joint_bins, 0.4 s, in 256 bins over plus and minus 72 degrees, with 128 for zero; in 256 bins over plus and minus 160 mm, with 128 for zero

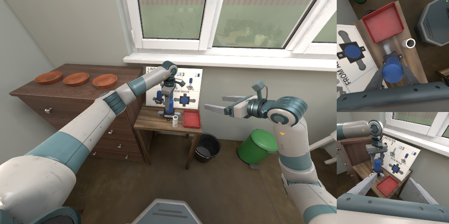R joints 30 36 -8 139 -127 87 15, 588 -200 256, 72 48 -50, 57 -82 2, 114. L joints 74 10 -65 67 -114 103 124, 721 45 103, 0 0 -100, -96 30 0, 56. Torso joints 612. Camera 138 5 620, 71 6 -71, 8 -100 0

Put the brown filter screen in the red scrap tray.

149 118 105 110 107 148 149 221 128 128 129 128 127 128 156 91 128
